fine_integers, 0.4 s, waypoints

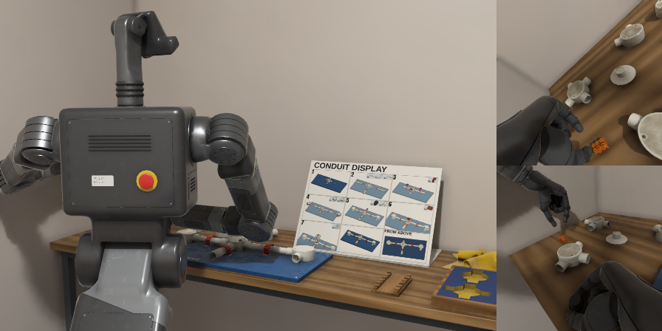R 429 163 14, -6 69 -72, 100 8 0, 9, tips 16 29 124, 16 63 125, 6 44 70, -9 40 62, -21 39 56. L 629 302 77, 1 1 -100, -87 49 0, 13, tips 15 -27 125, 15 -66 125, 6 -44 74, -10 -40 66, -22 -39 60. Base. Camera -1348 -410 540, 98 10 -15, 10 -100 -1
42872,16314,1382,-16913,-18356,-6790,939,1552,2915,12405,1603,6343,12508,648,4364,7033,-945,4002,6217,-2105,3936,5637,62932,30181,7693,-15744,27039,119,1273,1507,-2722,12454,1524,-6638,12528,623,-4352,7444,-992,-4021,6593,-2166,-3935,5954,0,0,0

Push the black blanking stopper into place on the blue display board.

42863,16359,1569,-16911,-18355,-6791,0,1662,4014,12144,1700,5143,12208,652,4367,6633,-990,4003,5800,-2027,3998,5373,62931,30179,7700,-15745,27038,116,1281,1522,-2722,12458,1551,-6583,12556,621,-4354,7477,-998,-3952,6599,-2149,-3934,5961,0,0,2
